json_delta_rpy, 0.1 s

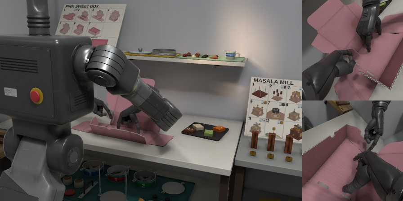R 490 -31 15, 4 2 -100, -3 100 2, 66, tips 15 -10 122, 15 99 125, 6 44 74, -10 40 66, -21 39 59. L 474 125 47, 3 -9 -100, -88 47 -7, 0, tips 32 -78 94, 30 -110 121, 5 -40 64, -10 -37 59, -22 -38 54. Base. Camera -726 -688 536, 88 39 -26, 41 -91 2

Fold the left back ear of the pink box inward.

{"right": {"position": {"x": 0.0, "y": -0.3, "z": 0.0}, "grip": 0.54}, "left": {"position": {"x": 1.8, "y": -9.3, "z": -2.4}, "rotation": {"roll": 1.3, "pitch": 0.4, "yaw": 3.6}, "grip": 0.01}}
